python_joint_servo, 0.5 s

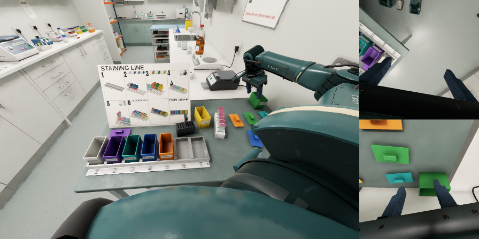R joints 85 88 -86 78 -113 98 -85, 328 -686 117, -21 -36 -91, 95 -30 -10, 57. L joints -24 129 48 119 129 -86 52, 345 233 282, 0 0 -100, 0 100 0, 110. Torso joints 447. Base. Head -34 45. Camera 97 -46 468, 59 -40 -70, -57 -82 0
right.servo_j([1.479, 1.535, -1.494, 1.354, -1.977, 1.703, -1.491])
right.gripper.move(0.057)
left.servo_j([-0.421, 2.257, 0.832, 2.075, 2.248, -1.506, 0.905])
left.gripper.move(0.110)
torso.move(0.447)
base.move(0.000, 0.000, 0.000)
head.move(-0.601, 0.778)

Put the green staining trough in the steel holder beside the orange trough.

right.servo_j([1.548, 1.336, -1.634, 0.817, -2.033, 1.513, -1.540])
